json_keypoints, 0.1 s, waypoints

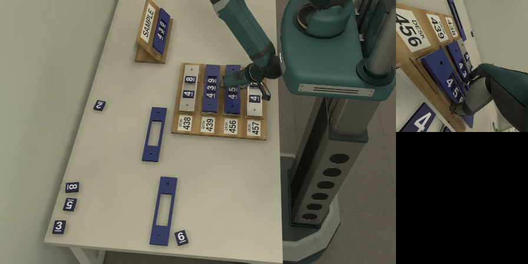R 264 -124 821, 1 -44 -90, 100 2 0, 32, tips 13 14 124, 15 79 125, 6 45 63. Base. Camera 294 917 1989, 5 -58 -81, -100 -10 0
{"arm": {"points": [262.4, -71.4, 928.3, 237.5, -124.8, 820.5, 289.9, -123.7, 820.6], "thumb": [13.1, 14.2, 123.8], "index": [14.5, 78.5, 125.2], "middle": [6.3, 44.7, 63.1]}, "base": [0.0, 0.0, 0.000]}

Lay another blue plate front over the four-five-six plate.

{"arm": {"points": [261.3, -70.8, 926.8, 243.8, -123.9, 818.9, 281.6, -123.1, 819.0], "thumb": [14.1, 21.5, 123.6], "index": [15.6, 70.0, 124.4], "middle": [6.3, 43.7, 63.9]}}
